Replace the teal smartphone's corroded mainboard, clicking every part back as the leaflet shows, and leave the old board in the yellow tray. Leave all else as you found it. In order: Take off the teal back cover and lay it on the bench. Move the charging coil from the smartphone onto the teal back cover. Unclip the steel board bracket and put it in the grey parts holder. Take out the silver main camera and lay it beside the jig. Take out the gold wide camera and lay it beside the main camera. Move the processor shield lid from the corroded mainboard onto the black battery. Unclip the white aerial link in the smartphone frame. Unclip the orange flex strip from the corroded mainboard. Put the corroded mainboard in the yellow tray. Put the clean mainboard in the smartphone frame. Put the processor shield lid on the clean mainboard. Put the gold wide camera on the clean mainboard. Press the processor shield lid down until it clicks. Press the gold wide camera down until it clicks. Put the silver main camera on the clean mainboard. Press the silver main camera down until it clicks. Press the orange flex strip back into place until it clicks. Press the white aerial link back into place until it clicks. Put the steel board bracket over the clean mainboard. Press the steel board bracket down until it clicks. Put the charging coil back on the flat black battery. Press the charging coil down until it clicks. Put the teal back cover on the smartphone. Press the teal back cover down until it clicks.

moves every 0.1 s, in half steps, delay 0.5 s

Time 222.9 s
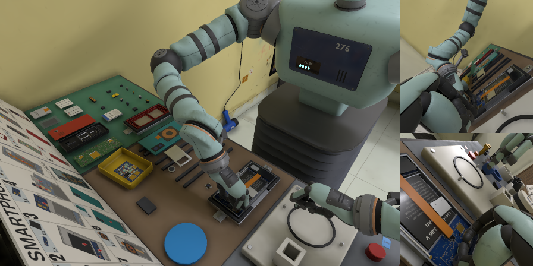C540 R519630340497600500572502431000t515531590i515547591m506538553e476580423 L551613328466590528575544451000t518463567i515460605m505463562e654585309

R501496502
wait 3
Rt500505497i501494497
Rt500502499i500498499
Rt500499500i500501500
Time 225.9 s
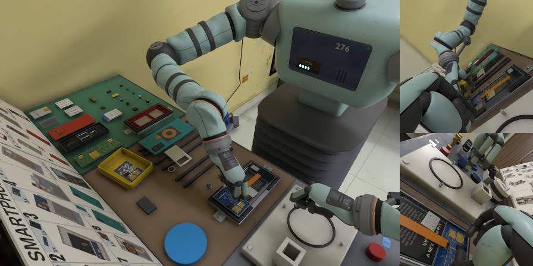C540 R519622344502600496547495412013t515521590i514557591m506536562e472578431 L551613328466590528575544451000t518463567i515460605m505463562e654585309

R512498507500534500500
R514498506500538500500
R514498506500538500500
R514498506500538500500
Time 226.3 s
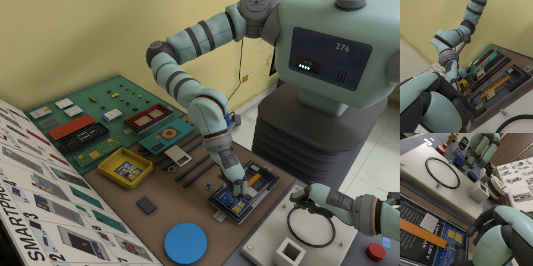C540 R519622344502600496543495410013t515521590i514557591m506536562e472578431 L551613328466590528575544451000t518463567i515460605m505463562e654585309

R512498507500538500500
R512498507500538500500
R514498506502538501500
R515498508502538501500
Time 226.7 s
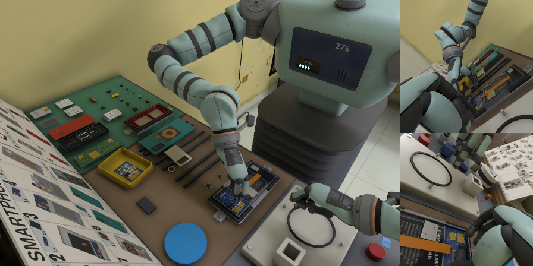C540 R522622345501600495518495402013t515521590i514557591m506536562e474581430 L551613328466590528575544451000t518463567i515460605m505463562e654585309

R515498508500538500500
R514498506500538500500
R512498507502538499500
R512498507502536499500
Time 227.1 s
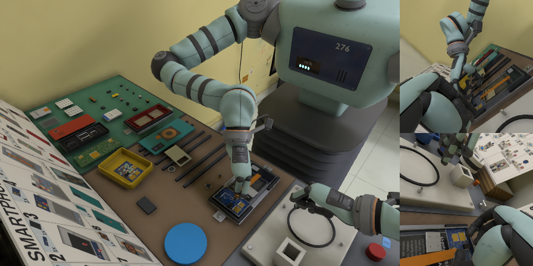C540 R524622346501600495492495400013t515521590i514557591m506536562e476584428 L551613328466590528575544451000t518463567i515460605m505463562e654585309

R514498506501536502500
R514498506501538502500
R512498507502538499500
R510498507502532499500
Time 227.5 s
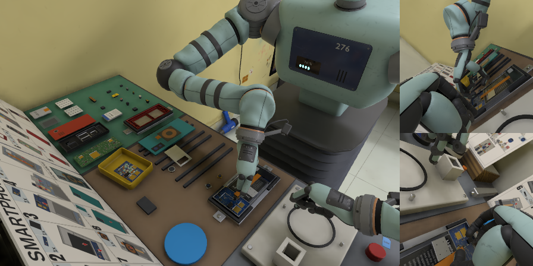C540 R527622347499600496464496407013t515521590i514557591m506536562e481588422 L551613328466590528575544451000t518463567i515460605m505463562e654585309

R506498505501518502500
hold
R501496504500502500500
hold
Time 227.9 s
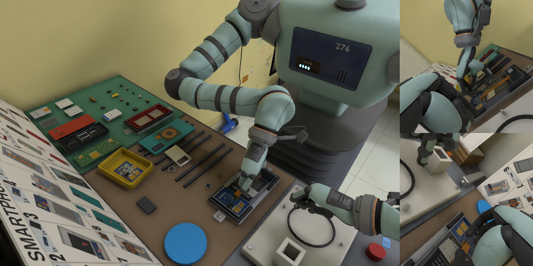C540 R530623348499600497439497421013t515521590i514557591m506536562e487591415 L551613328466590528575544451000t518463567i515460605m505463562e654585309

hold
R501510502
R501522502500502500500
R501522502
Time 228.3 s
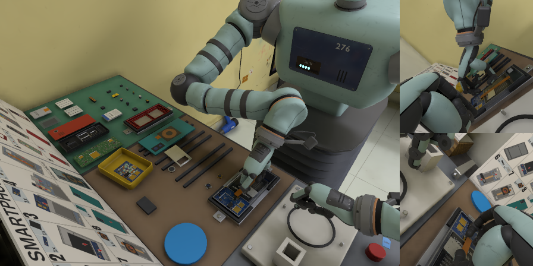C540 R532623349498600498428497430013t515521590i514557591m506536562e491592411 L551613328466590528575544451000t518463567i515460605m505463562e654585309

R502518501498502501500
R501512502
R501508502
hold
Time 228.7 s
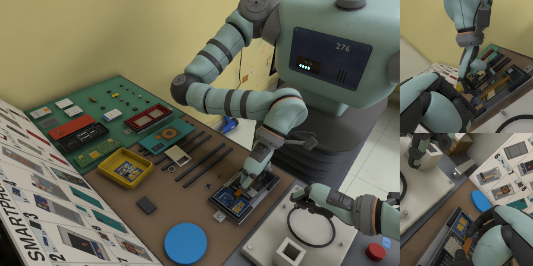C540 R532624349498600498428498431013t515521590i514557591m506536562e491593412 L551613328466590528575544451000t518463567i515460605m505463562e654585309

hold
hold
Rt500505501i500496501
hold
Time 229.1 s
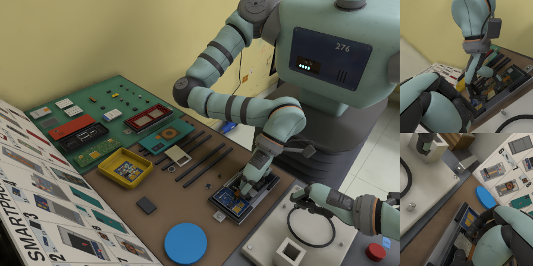C540 R532629349498600498427497432013t515521590i514557591m506536562e492595413 L551613328466590528575544451000t518463567i515460605m505463562e654585309

Ri500495500
Rt500499500i500499500
Rt500500499i500498499
Rt500502498i501496498m500500498
Rt500502499m500500497
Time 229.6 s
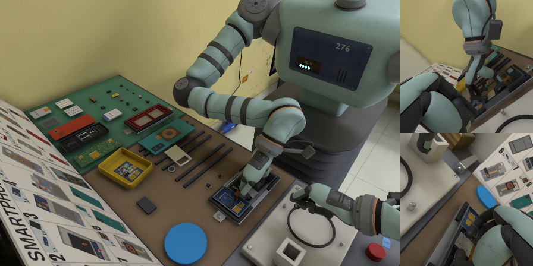C540 R532629349498600498427497432012t514522590i514557591m506536562e492595413 L551613328466590528575544451000t518463567i515460605m505463562e654585309

Rt500503499
Rm500500497
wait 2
R499492504m500500498
R497486503
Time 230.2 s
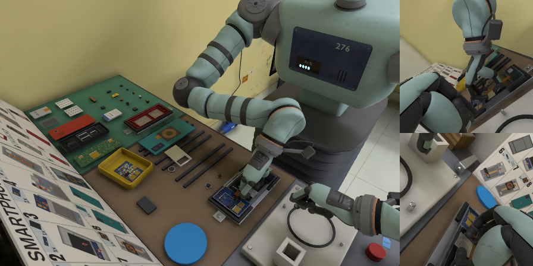C540 R532629349498600498427497432009t514524590i515554591m506536560e492595413 L551613328466590528575544451000t518463567i515460605m505463562e654585309

R485480498500498500500
R472480496500496500500t500504499i500495499m500500498
R461486495500494500500
R454490490500494500500
R451494489500494500500i501495498m500501498
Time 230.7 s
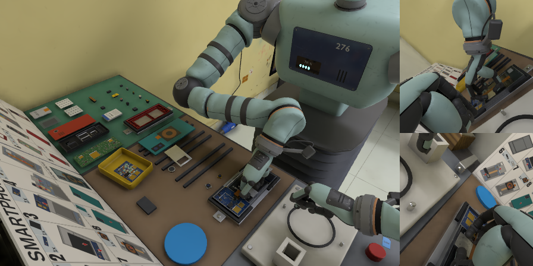C540 R532628349498600498427497432009t514524590i515554591m506536557e492595413 L551613328466590528575544451000t518463567i515460605m505463562e654585309

R456496492500494500500
R470504496
R485514498
R496510501498500501500
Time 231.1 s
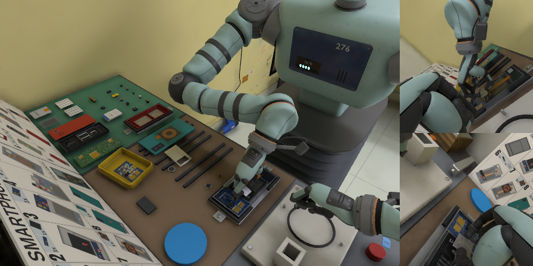C540 R525626347498600498429497430009t514524590i515554592m506536555e487592416 L551613328466590528575544451000t518463567i515460605m505463562e654585309

hold
hold
hold
R501500502500498500500
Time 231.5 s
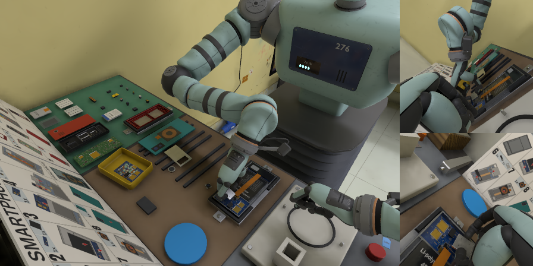C540 R517626345498600498431498427009t514524591i515554592m506537553e484590419 L551613328466590528575544451000t518463567i515460605m505463562e654585309

R502504501
R502506501
R502504501
hold
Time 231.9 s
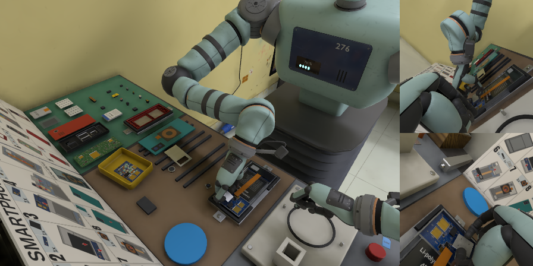C540 R516628345498600498431497427009t514524591i515554592m506537553e484591420 L551613328466590528575544451000t518463567i515460605m505463562e654585309

hold
hold
Rt500502499i500498499
Rt500501500i500500501
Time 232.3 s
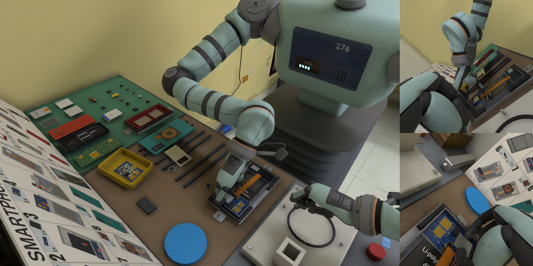C540 R517629345498600498432497427009t514524591i515554592m506537553e484591420 L551613328466590528575544451000t518463567i515460605m505463562e654585309

Rt500499500i500501500
R501500502t500498500i500502500
Rt500497500i500503500
Rt500497500
hold
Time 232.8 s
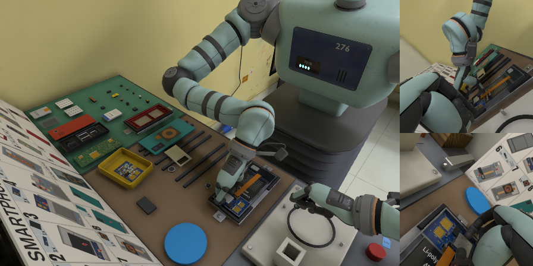C540 R517629345498600498432497427009t514524590i515554592m506537553e484591420 L551613328466590528575544451000t518463567i515460605m505463562e654585309

R501500502t500498500i500503501
hold
Ri499503501
Ri499503501
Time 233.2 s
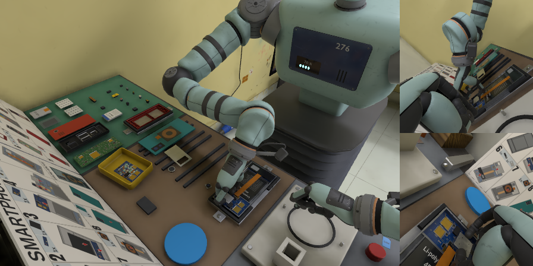C540 R517629345498600498432497427011t514522590i515555591m506537553e484591420 L551613328466590528575544451000t518463567i515460605m505463562e654585309

hold
Ri499504501
Rt500501500
R499496502
R499488502i500504502
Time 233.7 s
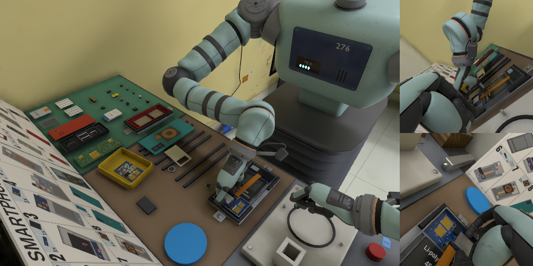C540 R517629345498600498432497427014t514520590i515556591m506537553e484591420 L551613328466590528575544451000t518463567i515460605m505463562e654585309

R501476502e494484493
R501462502i500501500
R501464502i500498499m500499504
Rm500499506
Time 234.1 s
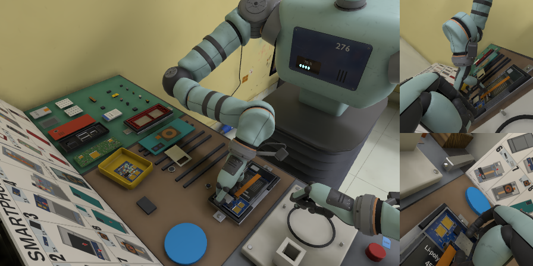C540 R517629345498600498432497427014t514520590i514557591m506537553e484591420 L551613328466590528575544451000t518463567i515460605m505463562e654585309

Rm500499506
Ri500499500m500500505
Rm500500504
R499498513500492500500t501504500i501495500
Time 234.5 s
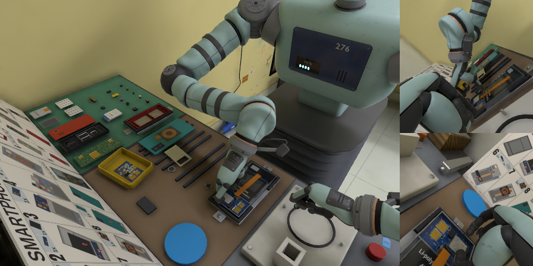C540 R517624345498600498432497427015t514521590i514560592m506537553e483588418 L551613328466590528575544451000t518463567i515460605m505463562e654585309

R496502528500480500500
R493508541498470501500t501504500i501495500
R492510550498466501500i500496500
R490510553498464501500t500502500i500497500
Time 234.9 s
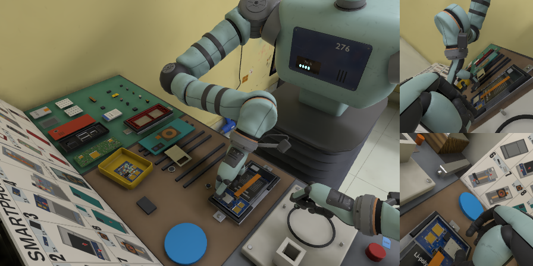C540 R517623345498600498432497427013t514521590i514558592m506536560e483588418 L551613328466590528575544451000t518463567i515460605m505463562e654585309

R492512550498464501500t500502500
R491510548498464501500t500502500
R492508546500466500500t500499500i500498499
R495506535499476498500t500501499i501496498m500500498
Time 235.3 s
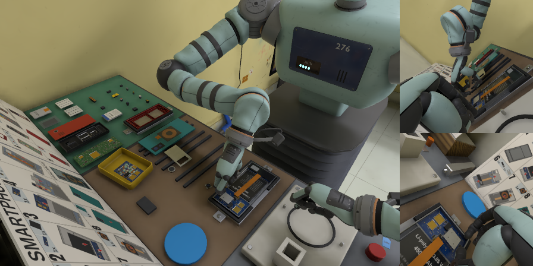C540 R516624350498600497442496418008t515524590i515554592m506536562e479588425 L551613328466590528575544451000t518463567i515460605m505463562e654585309

Rt500499500i500499500m499500500
R499498504500498500500t500502499i500499499
Rt500501501i500502501m500500501
hold
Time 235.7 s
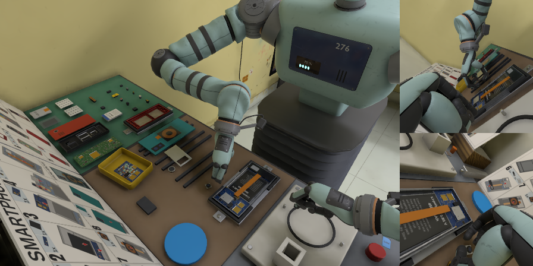C540 R514627360498600495467495406004t515527590i515551592m506536562e473586441 L551613328466590528575544451000t518463567i515460605m505463562e654585309

R502504501500506500500
R502518501500514500500
R503522503500516500500
R501516502
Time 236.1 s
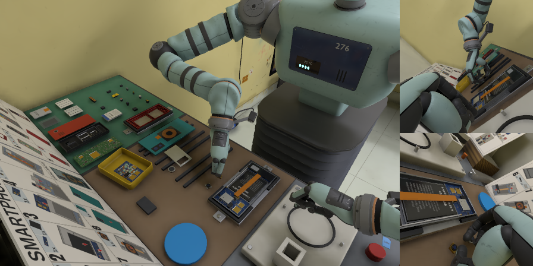C540 R513628365499600495477494403003t515527590i515549591m505536562e471584448 L551613329466590528575544451000t518463567i515460605m505463562e654585309

R501508502
R501502502
hold
hold
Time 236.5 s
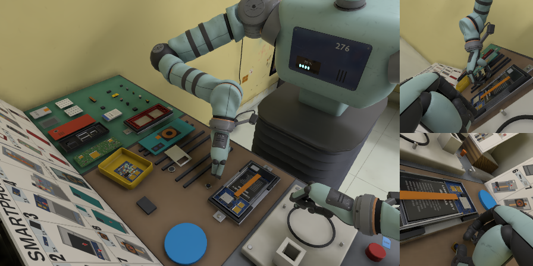C540 R513630365499600495473495404002t515528591i516550592m505536562e472586447 L551613329466590528575544451000t518463567i515460605m505463562e654585309

Rt500503500i500497500
Rt500505500i500495500
hold
Rt500501499i500499499
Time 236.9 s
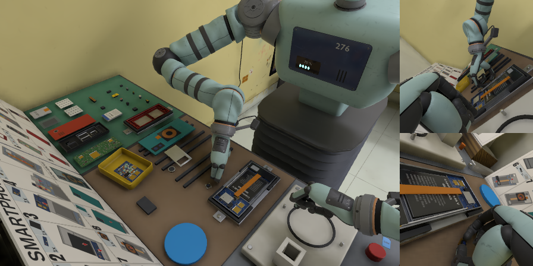C540 R513633365498600495469495405002t515528591i516550592m505536562e474589447 L551613328466590528575544451000t518463567i515460605m505463562e654585309

Rt500503497i500497497m500500499
Ri501496497m500500497
R501498502t500504498
Rm500500497
Rm500500497
hold
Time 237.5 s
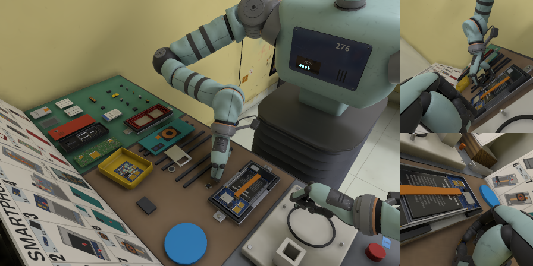C540 R513633365498600495469495405000t515529591i515549592m505536562e474589447 L551613328466590528575544451000t518463567i515460605m505463562e654585309

hold
R501492502m500501498
R501488502
hold
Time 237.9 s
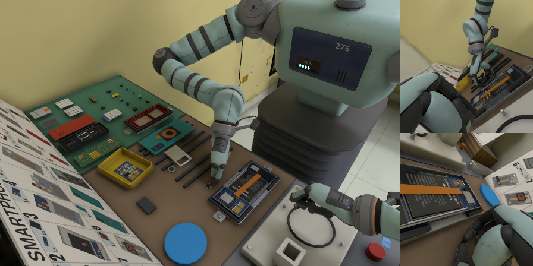C540 R513633365498600495469495405001t515529591i516549592m505536559e474589447 L551613328466590528575544451000t518463567i515460605m505463562e654585309

hold
hold
R501486502e494488493
R501476502i500497499m500500501
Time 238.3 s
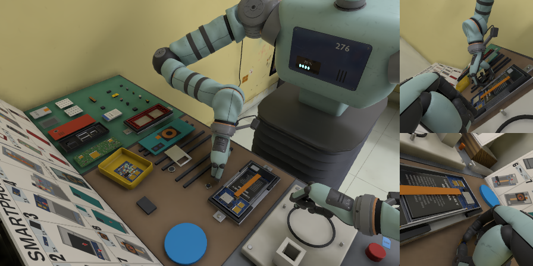C540 R513632365498600495469495405001t514529591i516549592m506537556e473588447 L551613328466590528575544451000t518463567i515460605m505463562e654585309

R502472499
R503474497500502500500
R507480490500506500500t501503498
R511486480500512500500
R512492476500514500500
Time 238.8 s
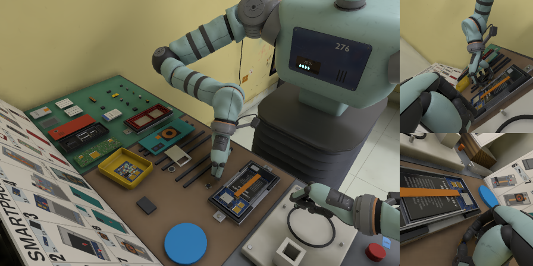C540 R513631365498600495469495405001t514529591i516549592m506537555e473587447 L551613329466590528575544451000t518463567i515460605m505463562e654586309

R514496475500514500500
R514496475500516500500
R516496475500516500500
R513496473500514500500
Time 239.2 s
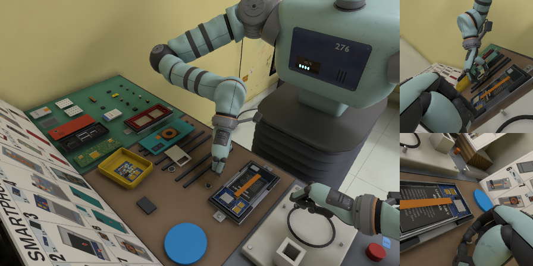C540 R514626363498600495467495406001t514530591i515549592m506537556e472585444 L551613329466590528575544451000t518463567i515460605m505463562e654586309

R513496473498514501500
R514498475498514501500
R514498475500514500500
R513496473500514500500
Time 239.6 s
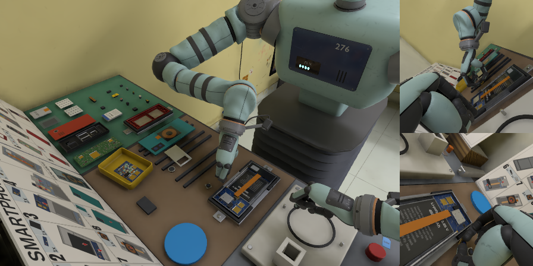C540 R517625357498600496457495410001t515529590i515549592m506537556e476588435 L551613328466590528575544451000t518463567i515460605m505463562e654586309

R513496473501516502500
R514496475499516502500
R514496475498514501500
R512496476500514500500e522498469
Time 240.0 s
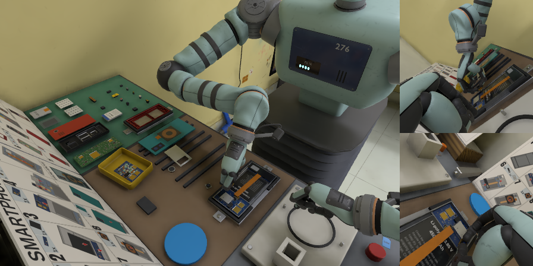C540 R520625351498600496447495415001t515529590i515549592m506537556e480591426 L551613328466590528575544451000t518463567i515460605m505463562e654585309

R511496480500512500500
R507496490
R503496497498502501500
R501496502
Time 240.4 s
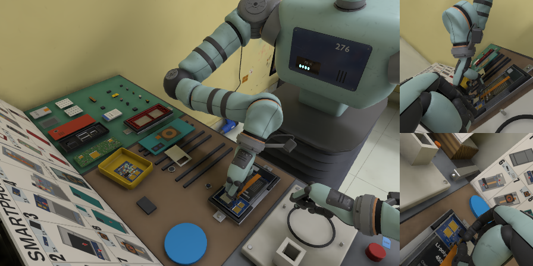C540 R523625344496600496436495423001t515529590i515549592m506537556e487593416 L551613328466590528575544451000t518463567i515460605m505463562e654585309

hold
hold
R499506502
R497514503
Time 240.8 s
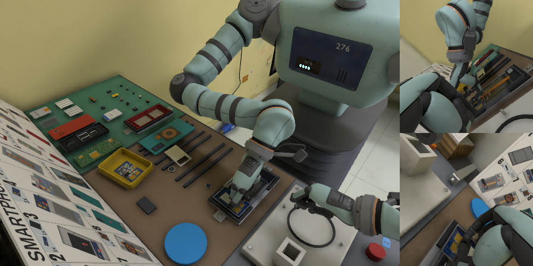C540 R525625340496600497431495427001t515529590i515549592m506537556e490592412 L551613328466590528575544451000t518463567i515460605m505463562e654585309

R497516505
R499512504
Rt500503500i501496498
Rt500502499
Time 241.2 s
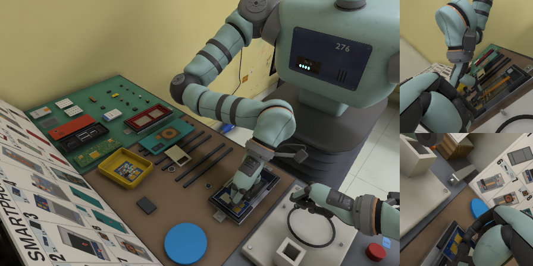C540 R525626340496600496431495428001t515529590i515549592m506537556e490593412 L551613328466590528575544451000t518463567i515460605m505463562e654585309

hold
Ri500498499
hold
Rt500501500i500499500
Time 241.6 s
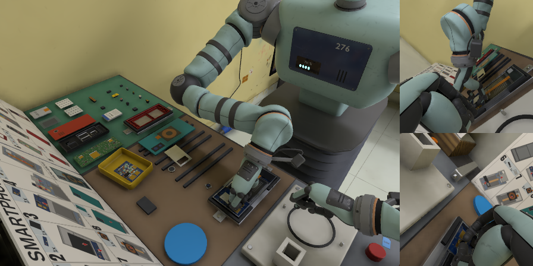C540 R524629340496600496431495428000t515530590i515548591m506537556e490594413 L551613328466590528575544451000t518463567i515460605m505463562e654585309

Rt500499500i500501500
hold
Ri500501500
hold
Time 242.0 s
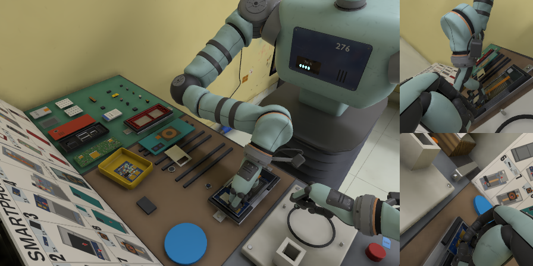C540 R524629340496600496431495428000t515530590i515548591m506537556e490594413 L551613328466590528575544451000t518463567i515460605m505463562e654585309

Ri500501500
Rt500499501
R499492502
R499486502
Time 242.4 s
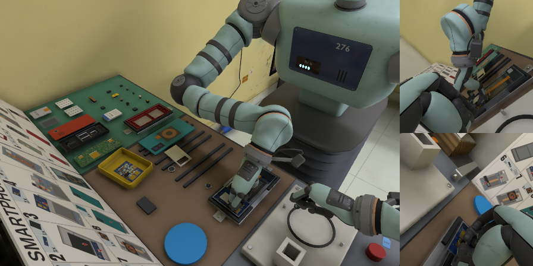C540 R524629340496600496431495428001t515530590i515548591m506537556e490594413 L551613328466590528575544451000t518463567i515460605m505463562e654585309

R501480502i500501500m500500502
R501476502m500499504
R501482502m500499504
Rm500500504
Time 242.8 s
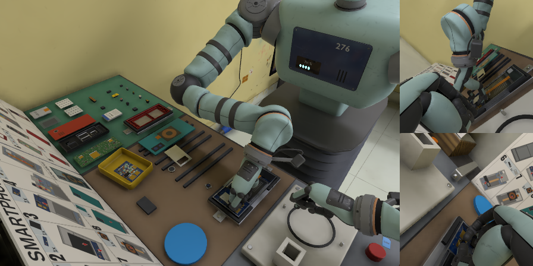C540 R524629340496600496431495428001t515529590i516549591m506537556e490594413 L551613328466590528575544451000t518463567i515460605m505463562e654585309

hold
hold
R501498502500486500500
R501500502500474500500
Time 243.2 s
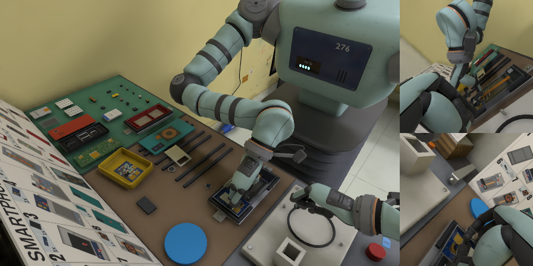C540 R524625340496600496431495428002t515529591i516550591m506537559e490593413 L551613328466590528575544451000t518463567i515460605m505463562e654585309

R499500504500470500500
R501500504499468498500
R501500502499466498500e474482520
R501500502498466501500
R499502502498468501500
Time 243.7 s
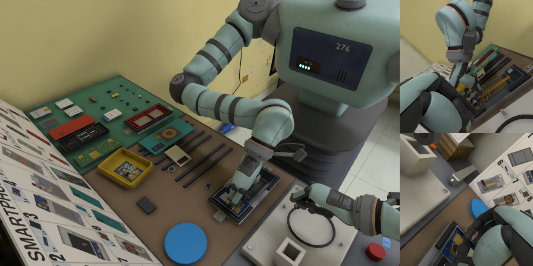C540 R524625340496600496434495425002t515529591i516550591m506537562e489592413 L551613328466590528575544451000t518463567i515460605m505463562e654585309

R499502502499468498500
R501502502499466498500
R501502502499468498500
R499502502500470500500
